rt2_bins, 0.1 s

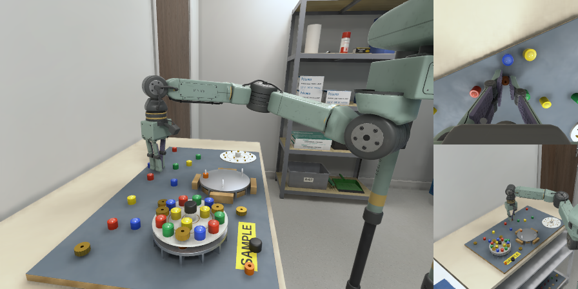R 822 -69 36, 0 0 -100, -38 -92 0, 13. Base. Camera 542 596 315, 13 -95 -28, -99 -14 2

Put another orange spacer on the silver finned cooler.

0 115 135 133 128 128 128 255 128 128 128
